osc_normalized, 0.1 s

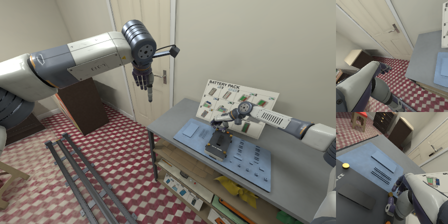R 572 -447 44, 0 -1 -100, 77 63 -1, 7, tips 18 31 106, 18 63 108, 6 43 74, -10 40 66, -21 39 59. L 589 -40 341, 0 0 -100, -100 0 0, 96, tips 15 12 123, 21 -106 124, 4 -106 125, -13 -107 122, -28 -104 102. Base. Camera 135 -20 558, 79 -18 -58, -23 -97 0

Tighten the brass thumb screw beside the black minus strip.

[0.001, 0.004, 0.000, 0.004, -0.003, 0.299, 0.85, 0.000, 0.000, 0.000, 0.000, 0.000, 0.000, 0.000, 0.000, 0.000, 0.000, 0.000, 0.000, 0.000, 0.000, 0.000, 0.000, 0.000, 0.000, 0.000, 0.000, 0.000, -1.00, 0.000, 0.000, 0.000, 0.000, 0.000, 0.000, 0.000, 0.000, 0.000, 0.000, 0.000, 0.000, 0.000, 0.000, 0.000, 0.000, 0.000, 0.000]
